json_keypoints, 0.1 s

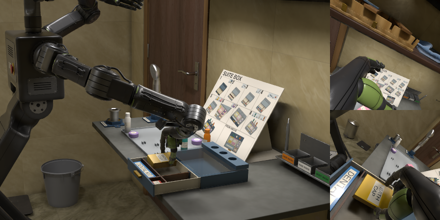R 340 -526 54, -4 20 -98, 6 98 20, 34, tips 15 13 124, 15 81 126, 7 45 62, -10 42 56, -22 42 51. L 370 -123 549, 29 -87 -39, -95 -31 -2, 96, tips 15 12 123, 21 -106 124, 4 -106 125, -13 -107 122, -28 -104 102. Camera -328 -1829 598, 44 86 -25, 89 -45 2
{"right": {"points": [345.4, -550.2, 171.9, 338.5, -552.3, 49.1, 341.7, -499.3, 59.9], "thumb": [15.0, 13.5, 124.2], "index": [14.9, 80.5, 125.6], "middle": [6.7, 44.9, 62.3], "ring": [-10.4, 42.1, 56.4], "little": [-21.9, 41.6, 51.3]}, "left": {"points": [335.1, -18.2, 596.0, 315.0, -140.7, 547.5, 425.3, -105.0, 550.2], "thumb": [15.0, 12.0, 123.1], "index": [21.1, -105.6, 124.2], "middle": [4.0, -106.2, 125.3], "ring": [-12.6, -106.9, 121.5], "little": [-28.2, -104.4, 102.2]}}

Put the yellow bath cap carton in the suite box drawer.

{"right": {"points": [345.1, -550.2, 161.3, 338.6, -544.7, 40.0, 340.8, -506.7, 47.8], "thumb": [15.9, 27.0, 122.5], "index": [16.0, 67.1, 124.3], "middle": [6.7, 44.9, 62.2], "ring": [-10.6, 42.3, 56.3], "little": [-21.2, 40.8, 51.8]}, "left": {"points": [334.6, -18.2, 596.2, 314.5, -140.7, 547.8, 424.9, -105.0, 550.7]}}
